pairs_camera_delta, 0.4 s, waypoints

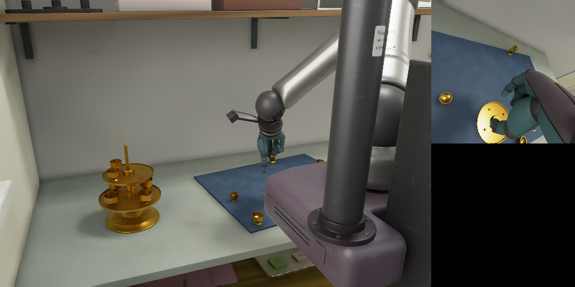R 148 61 1108, 2 94 34, 18 -33 92, 29, tips 15 17 124, 15 77 125, 7 43 74, -10 40 66, -21 39 59. Base. Camera 569, -1 -94 -34

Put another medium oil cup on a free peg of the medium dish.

position x=+161 y=+1 z=+65 rotation rx=+4.3 ry=+17.5 rz=+16.8 thumb thumb_x=+0 thumb_y=+0 thumb_z=+0 index index_x=+0 index_y=-1 index_z=+0 middle middle_x=+0 middle_y=+0 middle_z=+0 ring ring_x=+0 ring_y=+0 ring_z=+0 little little_x=+0 little_y=+0 little_z=+0 | base forward=+0 left=+0 turn_left=+0.0
